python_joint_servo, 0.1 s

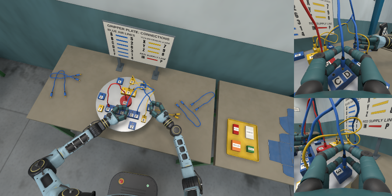R joints 24 16 -29 78 109 -25 7, 633 -23 950, 66 75 0, 75 -66 -2, 0, tips 18 -6 132, 19 9 132, -19 15 131, -19 -8 131. L joints 25 55 -50 103 30 10 114, 570 135 960, 74 -67 -4, -67 -74 1, 1, tips 19 8 131, 19 -9 131, -19 -11 131, -19 12 131. Torso joints 706. Base. Camera 217 16 1939, 42 0 -91, 15 -99 7
right.servo_j([0.413, 0.279, -0.499, 1.369, 1.907, -0.443, 0.124])
right.gripper.move(0.000)
right.move_thumb(0.018, -0.006, 0.132)
right.move_index(0.019, 0.009, 0.132)
right.move_middle(-0.019, 0.015, 0.131)
right.move_ring(-0.019, -0.008, 0.131)
left.servo_j([0.428, 0.958, -0.878, 1.790, 0.527, 0.168, 1.983])
left.gripper.move(0.001)
left.move_thumb(0.019, 0.008, 0.131)
left.move_index(0.019, -0.009, 0.131)
left.move_middle(-0.019, -0.011, 0.131)
left.move_ring(-0.019, 0.012, 0.131)
torso.move(0.706)
base.move(0.000, 0.000, 0.000)

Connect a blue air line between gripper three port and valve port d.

right.servo_j([0.416, 0.252, -0.488, 1.332, 1.915, -0.456, 0.089])
right.move_thumb(0.018, 0.018, 0.116)
right.move_index(0.019, -0.026, 0.108)
right.move_middle(-0.019, -0.021, 0.110)
right.move_ring(-0.019, 0.025, 0.108)
left.servo_j([0.438, 0.936, -0.894, 1.761, 0.519, 0.178, 1.979])
left.gripper.move(0.000)
left.move_thumb(0.019, -0.016, 0.116)
left.move_index(0.019, 0.026, 0.107)
left.move_middle(-0.019, 0.022, 0.109)
left.move_ring(-0.019, -0.023, 0.109)
